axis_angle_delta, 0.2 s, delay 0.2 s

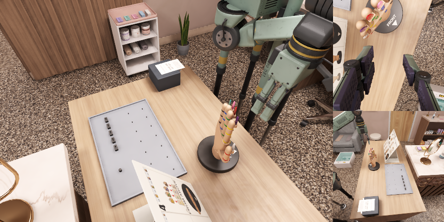R 447 393 285, 8 -8 -99, -98 -17 -6, 43. Base. Camera 815 594 658, -30 -61 -74, -88 47 -3

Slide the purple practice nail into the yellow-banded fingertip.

position: -4.4 2.1 0.4; rotation: -0.20 -0.02 0.98 30.1; gripper: 7.0
base: 0.0 0.0 0.0
